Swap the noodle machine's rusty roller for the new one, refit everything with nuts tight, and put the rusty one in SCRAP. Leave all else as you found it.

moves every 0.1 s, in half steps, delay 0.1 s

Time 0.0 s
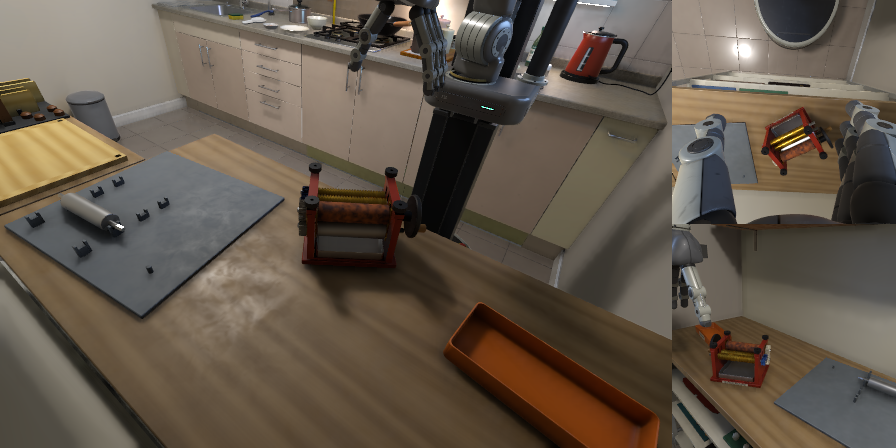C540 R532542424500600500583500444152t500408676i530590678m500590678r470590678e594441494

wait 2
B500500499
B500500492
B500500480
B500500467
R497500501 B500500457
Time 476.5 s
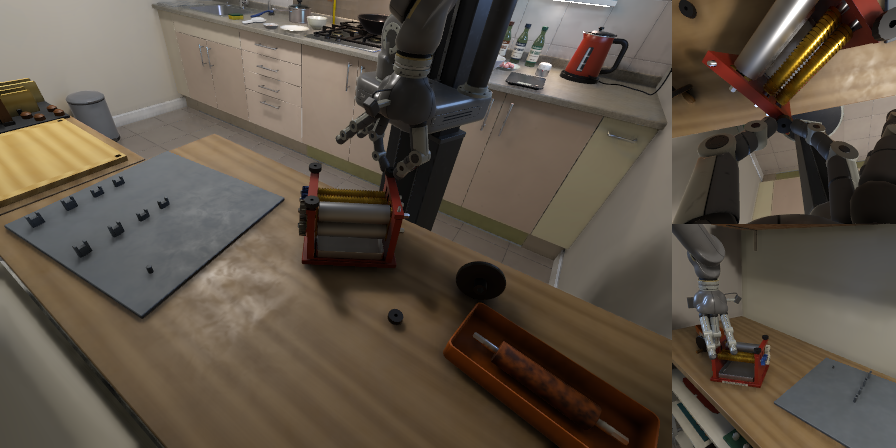C540 R534578391501600500444500583017t500479674i530627655m500519677r470626655e558443461

R500500500502596501500e525504494
R500500500500596500500
R500500500499592502500
R500500500500582500500
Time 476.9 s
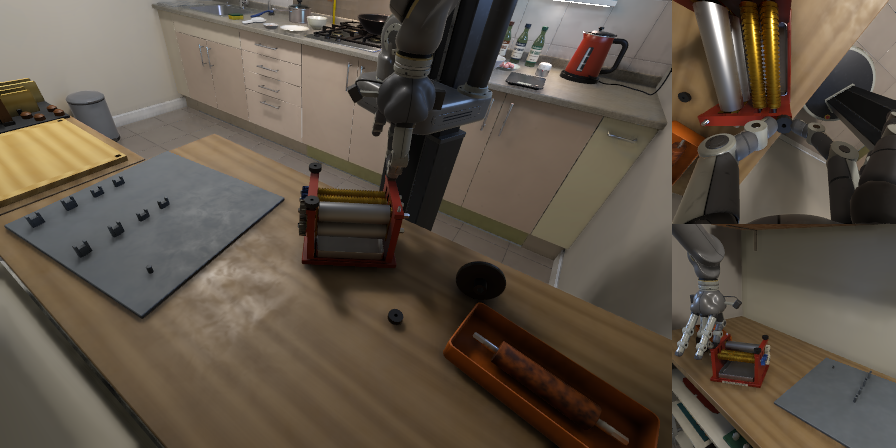C540 R534578391500600500516500599017t500479674i530627655m500519677r470626655e562444460

R500500500500562500500
R500500500502540501500
R500500500502520501500
R500500500500506500500
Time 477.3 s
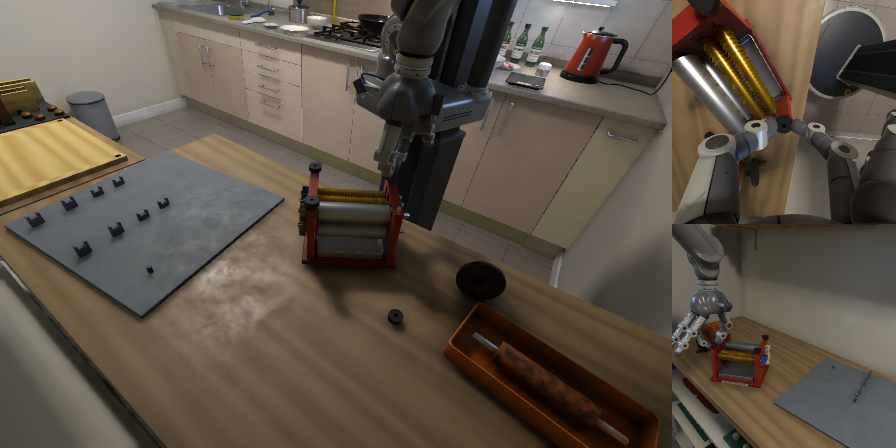C540 R534578391500600500555500583017t500479674i530627655m500519677r470626655e566444459

hold
hold
Rt500513495m500478491
Rt500499500m500499500
Rt500498500m500501500
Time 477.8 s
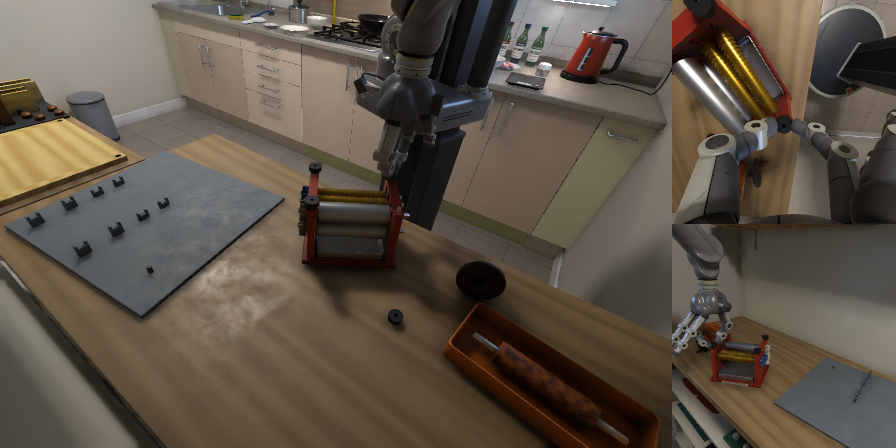C540 R534578391500600500556500583017t500479674i530627655m500519677r470626655e566444459

Rt500498500m500502500
Rt500497500m500503500
Rt500495500i500499501m500506500
Rt500493501m500506500r500499501
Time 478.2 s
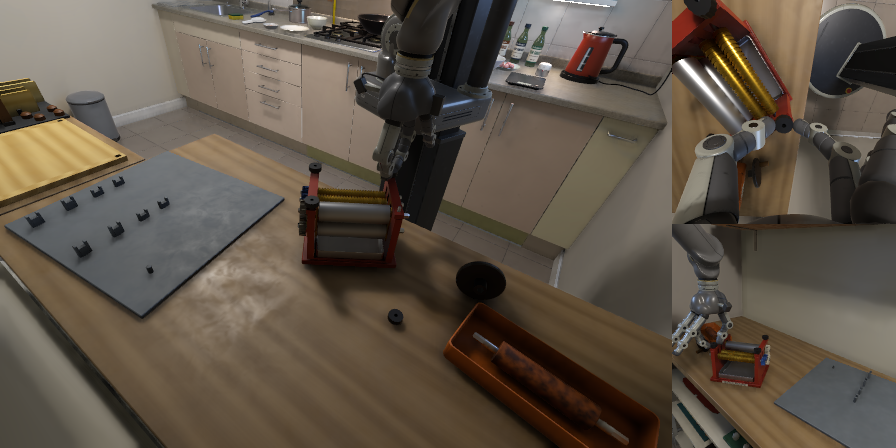C540 R534578391500600500556500583024t500475675i530627655m500523678r470626655e566444459

Rt500496501i500498502m500504500
hold
Rr500499501
R500500500500492500500t500499500
R500498500500478500500
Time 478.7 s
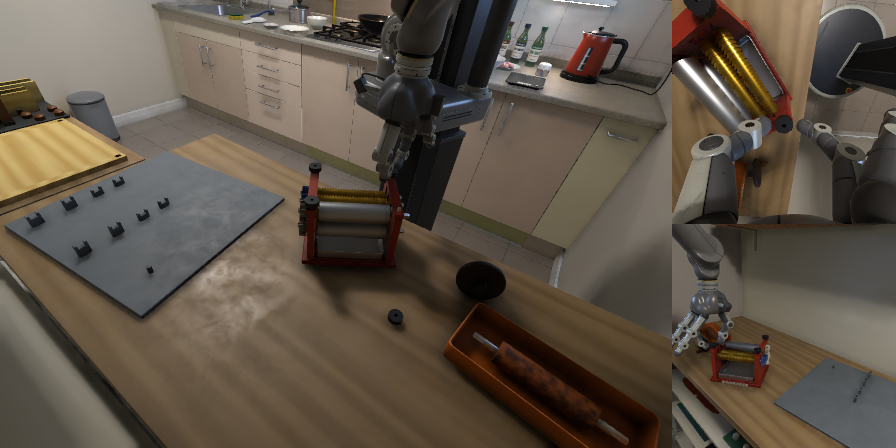C540 R534578391500600500556500583034t500470676i530625657m500528678r470625656e566444459

R500498500500456500500
R500498500500434500500
R498498499500418500500
R498498499500408500500
